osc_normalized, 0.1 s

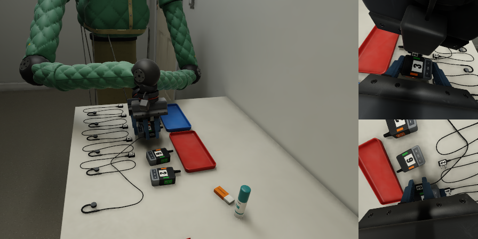R 851 -27 60, 20 6 -98, -16 -98 -9, 21. L 810 -33 56, 82 -6 -57, -13 -99 -8, 69. Camera 1506 -225 521, -79 35 -50, 37 93 7

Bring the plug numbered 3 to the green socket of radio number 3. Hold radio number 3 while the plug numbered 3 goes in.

[0.016, -0.003, 0.004, 0.000, 0.000, 0.000, 1.00, 0.000, -0.001, 0.002, 0.000, 0.000, 0.000, -0.08]
